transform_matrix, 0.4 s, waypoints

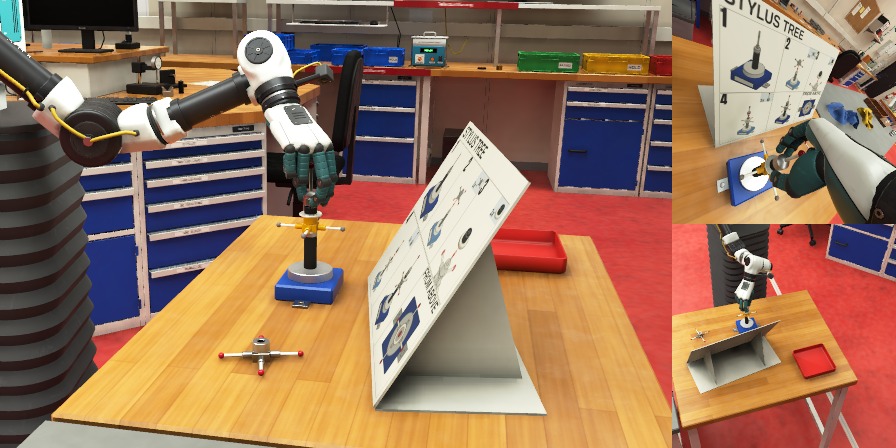R 601 -257 156, 1 1 -100, 58 -82 0, 26, tips 15 27 125, 24 67 125, 7 68 125, -10 41 63, -21 39 59. Base. Camera 619 -1398 437, 2 96 -28, 100 -1 2
matrix: 0.817 0.577 0.010 0.601 0.577 -0.817 0.013 -0.257 0.015 -0.005 -1.000 0.156; gripper: 0.026; thumb: 0.015 0.027 0.125; index: 0.024 0.067 0.125; middle: 0.007 0.068 0.125; ring: -0.010 0.041 0.063; little: -0.021 0.039 0.059
base: 0.000 0.000 0.000

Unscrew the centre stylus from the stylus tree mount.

matrix: 0.990 -0.140 0.001 0.603 -0.140 -0.990 0.003 -0.258 0.001 -0.003 -1.000 0.156; middle: 0.007 0.067 0.125; ring: -0.010 0.041 0.066
